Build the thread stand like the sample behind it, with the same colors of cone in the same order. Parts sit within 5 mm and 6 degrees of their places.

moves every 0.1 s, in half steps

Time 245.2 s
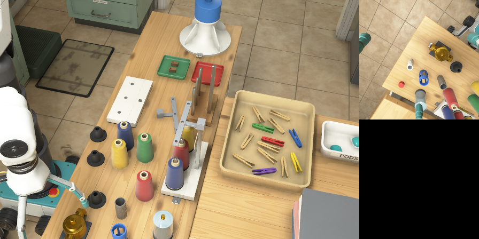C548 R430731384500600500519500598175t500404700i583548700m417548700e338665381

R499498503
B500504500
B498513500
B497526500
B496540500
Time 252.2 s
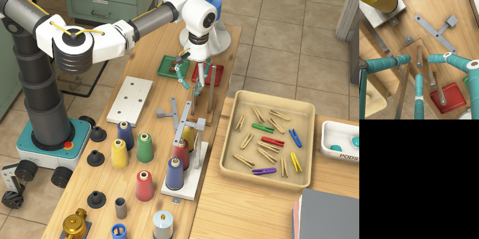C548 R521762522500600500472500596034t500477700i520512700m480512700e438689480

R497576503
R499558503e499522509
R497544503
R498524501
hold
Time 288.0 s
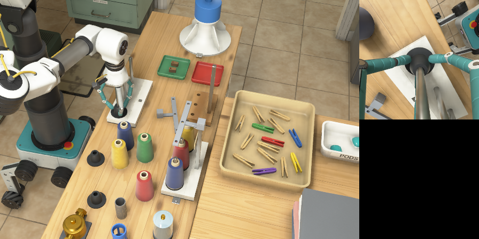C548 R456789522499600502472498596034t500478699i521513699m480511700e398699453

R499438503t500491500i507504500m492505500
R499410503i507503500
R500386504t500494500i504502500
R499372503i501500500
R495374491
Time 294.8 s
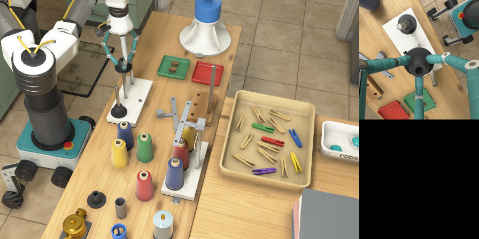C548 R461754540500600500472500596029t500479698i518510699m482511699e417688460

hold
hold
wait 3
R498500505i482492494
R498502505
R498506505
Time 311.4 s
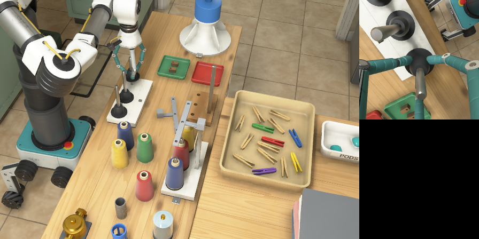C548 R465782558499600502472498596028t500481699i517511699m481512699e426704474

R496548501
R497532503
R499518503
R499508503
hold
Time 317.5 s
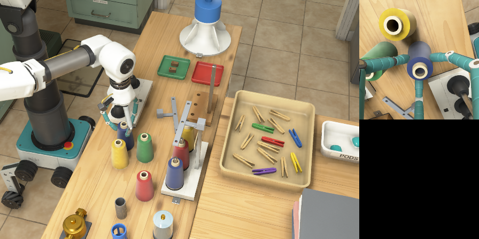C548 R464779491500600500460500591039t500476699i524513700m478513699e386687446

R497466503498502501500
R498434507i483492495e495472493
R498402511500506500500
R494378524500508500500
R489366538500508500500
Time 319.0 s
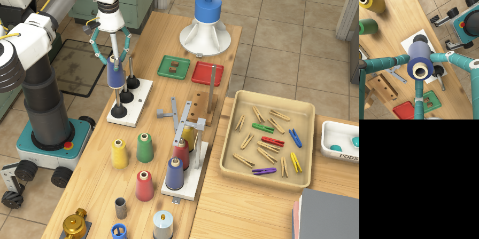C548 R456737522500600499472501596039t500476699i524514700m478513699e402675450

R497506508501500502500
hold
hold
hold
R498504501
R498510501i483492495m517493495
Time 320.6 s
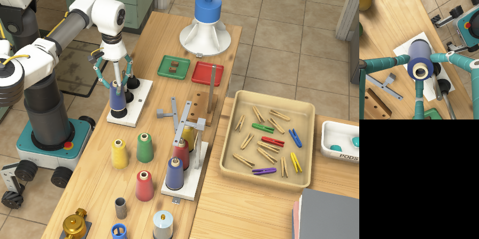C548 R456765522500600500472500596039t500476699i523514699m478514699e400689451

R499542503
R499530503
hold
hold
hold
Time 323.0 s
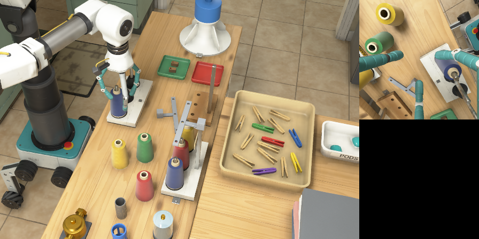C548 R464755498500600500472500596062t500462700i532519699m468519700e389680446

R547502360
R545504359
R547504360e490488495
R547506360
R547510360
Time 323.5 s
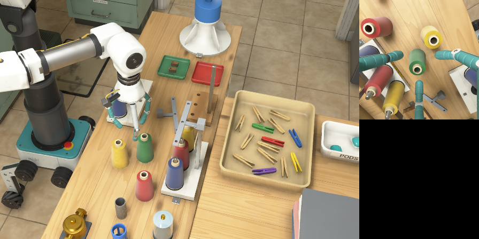C548 R474756469500600500472500596062t500462700i532519699m468519700e386678444

R545514361
R541524373
R535534390
R523546427
R511550462
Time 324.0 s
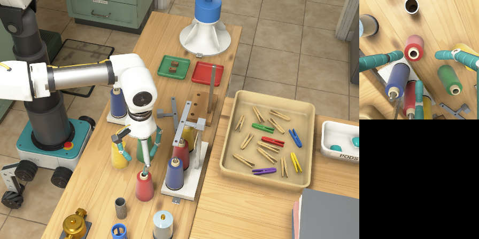C548 R482762444499600501472499596062t500462700i532519699m468519700e390680446

R502538489
hold
hold
hold
hold
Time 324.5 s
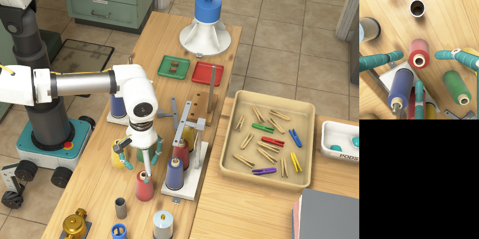C548 R483767442500600500472500596062t500462700i532519699m468519700e391682446

hold
hold
R499496503
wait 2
R501512504t500501500m501500500
R501528504t500505499i494496499m506496499
R500544504t500502500i499499500m502499500
R499550503t500502500i498498500m502498500
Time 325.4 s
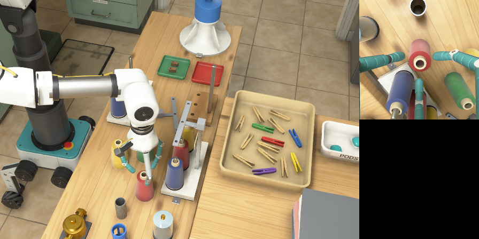C548 R483772442500600500472500596055t500465699i530517699m471517699e392683447

R498546505t500507499i493496499m508495499
R499536503t500502500i497499500m503498500
R497524503t500499500i501501500m498501500
Ri504502501m495503501
hold
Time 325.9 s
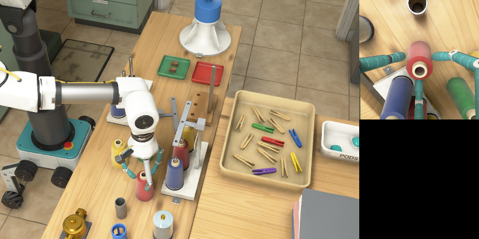C548 R483779443500600500472500596053t500467699i529517699m472516699e392686447

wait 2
R499496503t500504500i496498500m505498500
hold
Rt500504500i496498500m505497500
Rt500504500i496498500m504497500
Rt500504500i496498500m504497500
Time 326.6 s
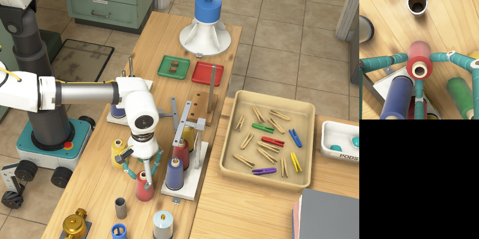C548 R483779443500600500472500596043t500472699i525514699m477514700e392686447

Rt500504500i500499500m501500500
Rt500503499i496497498m505497498
Rt500507498i489494497m511493496
Rt500511497i483490495m517489495
Rt500512497i484491495m516490495
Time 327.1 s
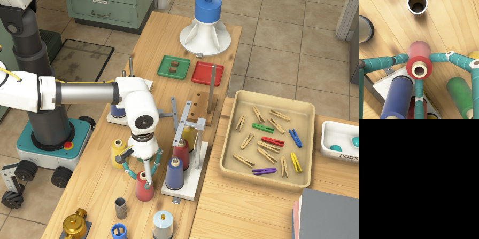C548 R483779443500600500472500596039t500473699i523513699m478513699e392686447

R497486503i485492496m516491495e502490499
R497466503
R497434510
R494404519
R491382538
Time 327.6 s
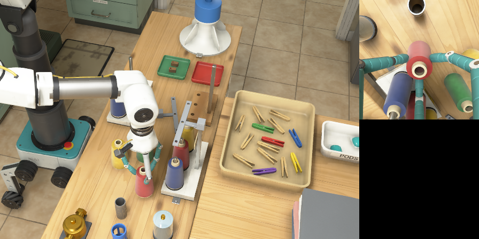C548 R483771443500600500472500596039t500474699i523513699m478513699e391682446

R484374560
R478380583
R473394604
R470410618
R468428630e497480497
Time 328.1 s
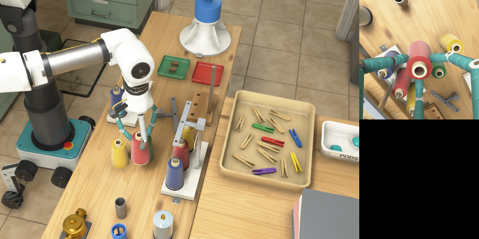C548 R479749459501600499472501596039t500474699i523513699m478513699e388677445

R467442637
R465454644
R464462647
R462466647
R462470647
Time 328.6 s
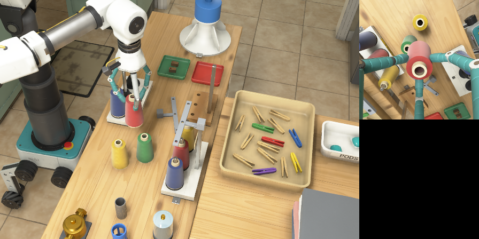C548 R473740487500600499472501596039t500474699i523513699m478513699e392675446

R462472647i484492495m515490495e547494516
R462472647
R462474647
R463476649
R463480649
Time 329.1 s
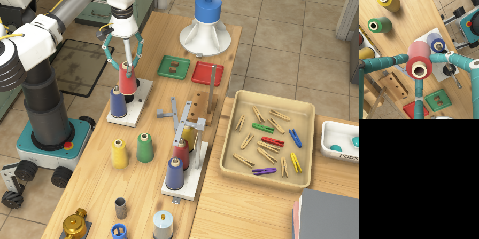C548 R467735513500600499472501596039t500474699i523513699m478512699e405674451

R465486638
R470496618
R476508588
R483520558
R491522531
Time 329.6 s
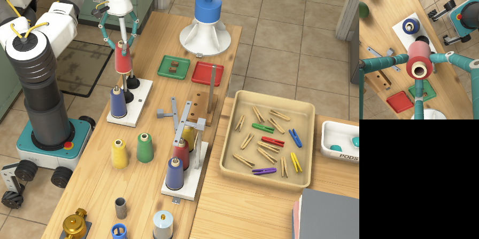C548 R461734537500600499472501596039t500474699i523513699m478512699e419676459

R495516515503500501500
hold
hold
hold
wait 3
R498498501
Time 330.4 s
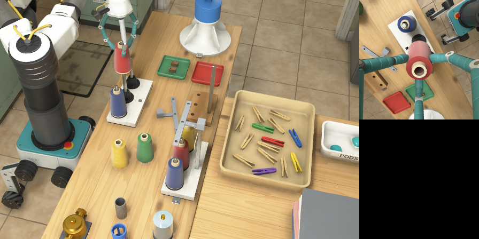C548 R461737540500600500472500596039t500474699i523513699m478512699e419677460

hold
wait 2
R498504501
R498512501
R498522501e488506492
R498532501499500498500
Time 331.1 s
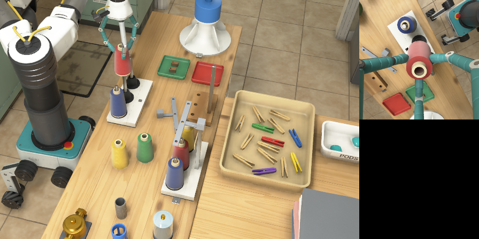C548 R461740539499600500472500596039t500474699i523513699m478512699e419678459

R498546501i486492496
R497564503
R497586503
R499602503
R497606503
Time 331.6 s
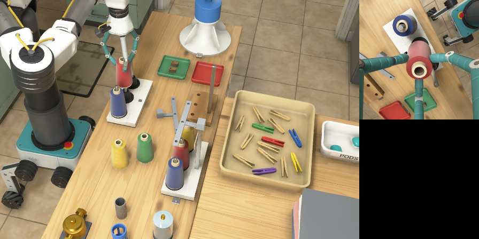C548 R461755539500600500472500596039t500474699i523513699m478512699e417685459

R496598501
R496580501
R499562503
R497544503
R499530503
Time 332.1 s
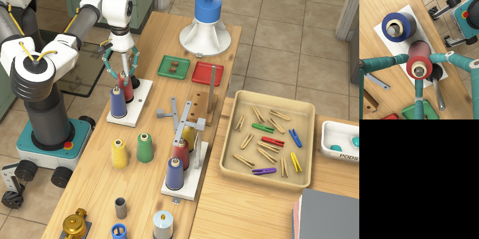C548 R461770539500600500472500596039t500474699i523513699m478512699e415694460

hold
R498508501
hold
hold
R498502501t500509498i489493497m512493497
Rt500503499i496498499m504498499
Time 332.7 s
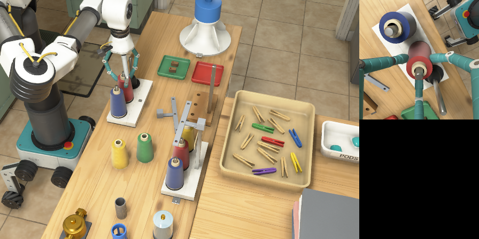C548 R461772539500600500472500596039t500474699i523514699m478513699e414695460

R498500501t500499500i501500500m499500500
R498496501t500498500i501500500m499500500
R498478501t500498500i502500500m499500500
R498456501t500497500i502501500m499500500
R499424496t500494500i505503500m494503500
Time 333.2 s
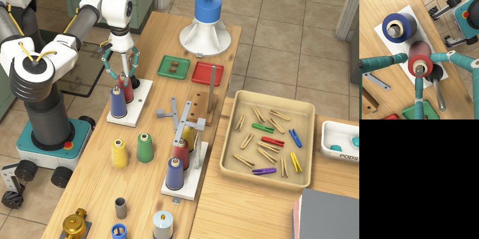C548 R461768539500600500472500596046t500470699i525515699m475514699e414694460

R498406484t500492500i507504500m492505500e495442481
R499416447i506503500e464442462
R501442408e430448445
R500470376t500498501
R501486363t500499501
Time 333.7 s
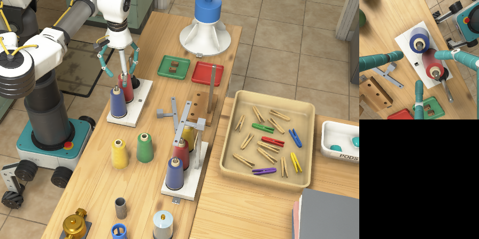C548 R461756524500600500472500596062t500462699i532518699m468519699e407684453

R500496359
R502500358
R500504359
R502506358
R502510358
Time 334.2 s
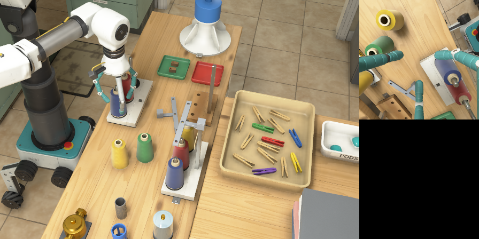C548 R461757495500600501472499596062t500462700i532518699m468519699e387679445

R502516360
R501526373
R499538391
R498548428e475500497
R498550462e491500499
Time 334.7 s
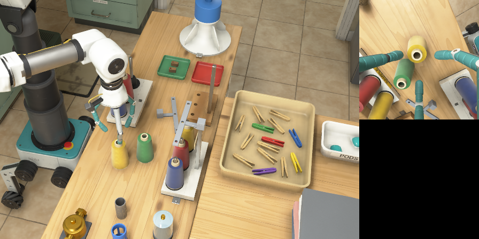C548 R461764473500600501472499596062t500462700i532518699m468519699e376678442

R498536488e496502500
R500518500
hold
hold
hold
R499514503t500503500i498499501m502499500
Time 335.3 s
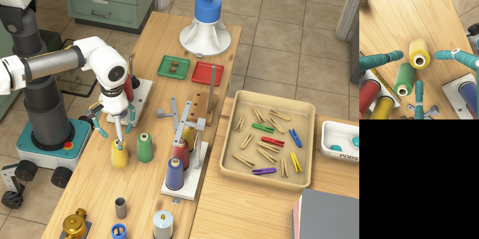C548 R461767472500600500472500596062t500462700i532518699m468519699e376678442

R499530503t500503499i497498500m503498499
R499546503t500508498i491495498m509495498
R499552503t500501500i499499500m501499500
R499548503t500505500i494497500m505497500
R497538503t500498501i503502501m497501501
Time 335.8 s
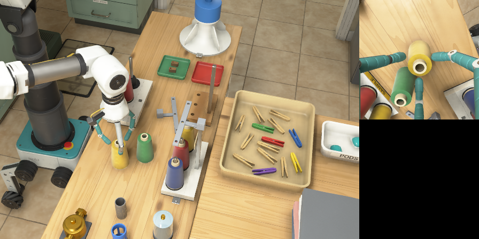C548 R461776472500600500472500596050t500468699i527515699m473516699e377681443

R497522503m498501501
hold
R499502503
hold
hold
hold
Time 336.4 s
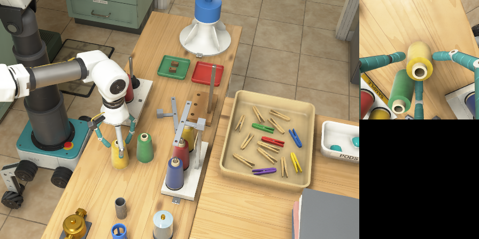C548 R461779472500600500472500596054t500467699i529517699m471516700e377682443

Rt500505500i496498500m505497500
hold
Rt500505500i496498500m505497500
Rt500505500i496498500m505498500
Rt500505500i496498500m505497500
Rt500501500i500499500m501499500
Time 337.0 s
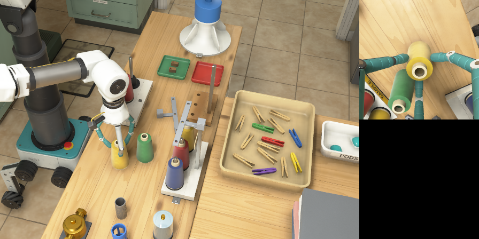C548 R461779472500600500472500596042t500474700i525515700m477513700e377682443

Rt500504498i494496498m507496497
Rt500509497i487493496m513493495
Rt500513496i483491495m517491494
Rt500512497m516491495
R499484503
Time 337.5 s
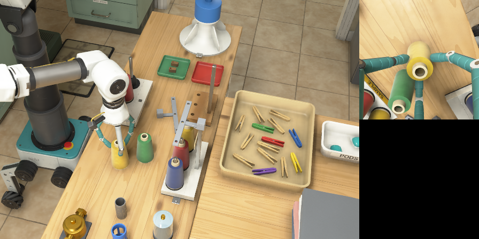C548 R461779472500600500472500596039t500475698i524514699m478513699e377682443

R498464505
R499434509
R499404520
R499382537
R501374559
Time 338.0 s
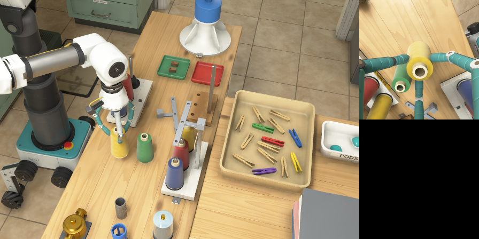C548 R462764475501600500472500596039t500475698i524514699m478513699e376679443

R502378583
R501390603e543480507
R500404618e558484512
R502418630e573488517
R501432639e581490521
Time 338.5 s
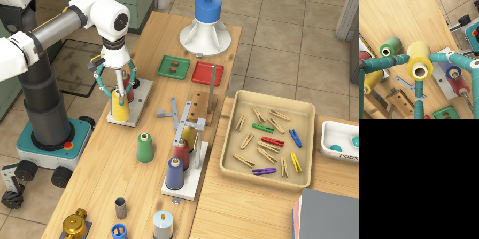C548 R463744496501600500472500596039t500475698i524514699m478513699e385675444

R504444644
R501452647
R501458649
R502462651
R502466651
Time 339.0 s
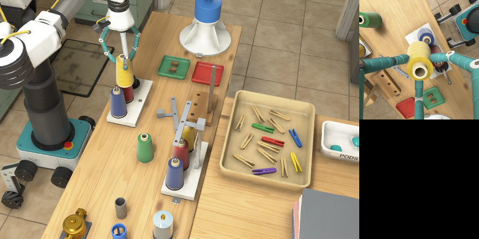C548 R464735525500600500472500596039t500475698i524514699m478513699e407674452

R502470651e611490571
R500478652e610490582
R500490641
R500508618
R500522585i483491495m516492496
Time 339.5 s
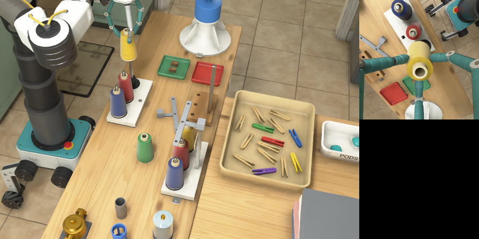C548 R465733553500600499472501596039t500475698i524514699m478513699e430673468

R498532552
R497530525
hold
hold
hold
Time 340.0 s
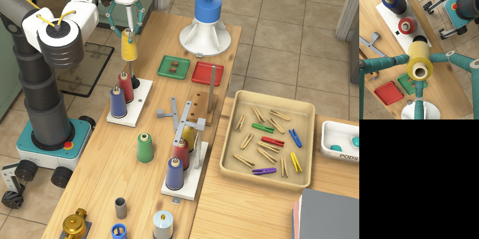C548 R465738557500600500472500596039t500475698i524514699m478513700e433677472

hold
R500504506
R500510511
R501520513
R500530511
R499546509
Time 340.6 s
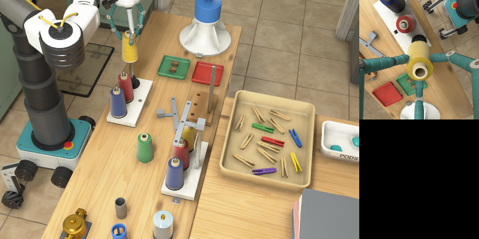C548 R465742558500600500472500596039t500475698i524514699m478513700e434678473

R498564505
R497586503
R497604503t500510498m517492495
R497606503
R499600503
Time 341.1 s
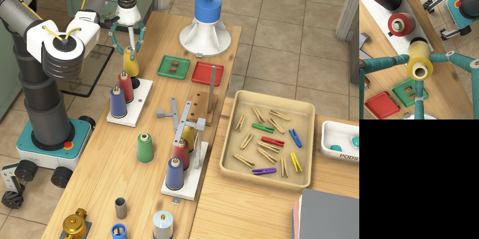C548 R465760559500600500472500596039t500475699i524514699m478513700e432688474

R499580503
R496562501
R499544503e491516499
R496532501
Ri482492495m516491495
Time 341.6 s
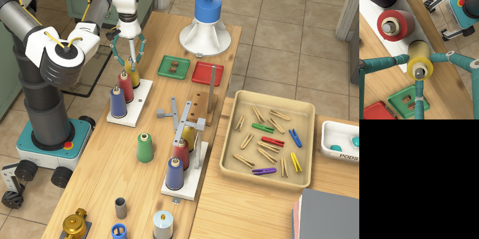C548 R465771559500600500472500596039t500475699i524514699m478513700e431695474

hold
R499500503
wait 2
R499500503t500505499i491495498m508496498
R499502503t500501500i500500501m500500501
R499500503t500499500i501501500m499501500
R499496503t500498500i501501500m499501500
R499478503t500498500i501501500m498501500
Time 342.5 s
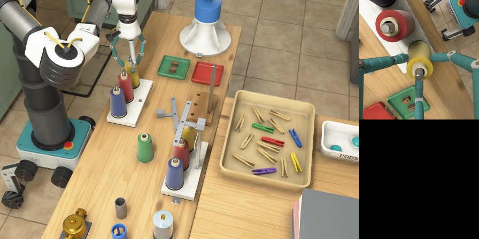C548 R465772559500600500472500596044t500473699i525516699m476514700e430695474

R499456503t500498500i502501500m498501500
R502424499498498501500t500497500m497502500
R511402496498494501500i501500500m497502500
R540398482500484500500
R571410468500472500500t500499501
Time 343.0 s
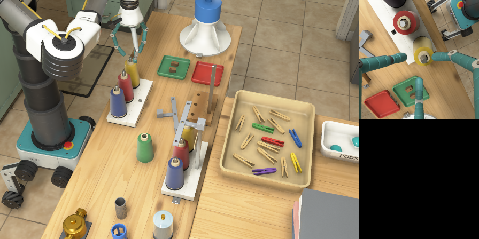C548 R469757557500600500468500595050t500469699i527516700m473516700e432688473

R597426457500462500500
R608436452500456500500t500499500
R608446452500452500500
R604450454500452500500
R602456453500450500500
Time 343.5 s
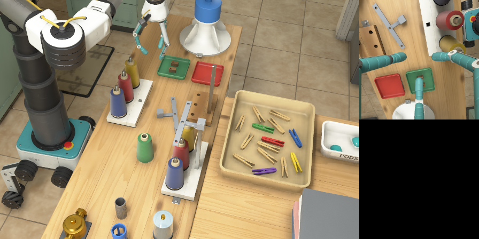C548 R490745547500600500440499580051t500468699i527516700m472516700e434679474

R600458453499450498500
R598460454499450498500e520470520
R599460456499452498500e522472524
R601460455499452498500e527470531
R604462452499452498500
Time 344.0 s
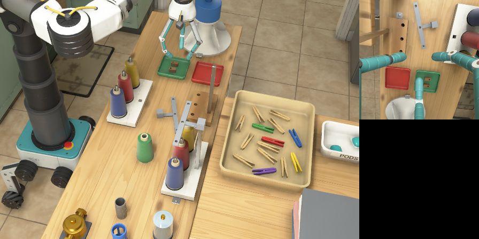C548 R510738537499600500417499556051t500468699i527516700m472516700e439673478

R609462450499450498500
R613466448499452498500
R615478448499454498500
R607500450499460496500
R576546464
